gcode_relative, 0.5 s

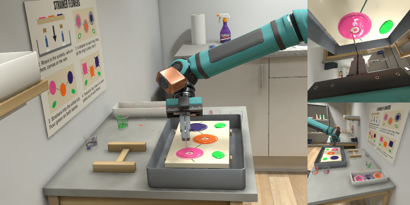R 567 26 127, 0 73 -68, -100 0 0, 2. Camera 543 1062 550, 10 -95 -29, -99 -8 -8

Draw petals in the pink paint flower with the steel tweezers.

G91 G1 X17.6 Y-22.0 Z-9.2 A0.0 B0.0 C0.0 S3.6
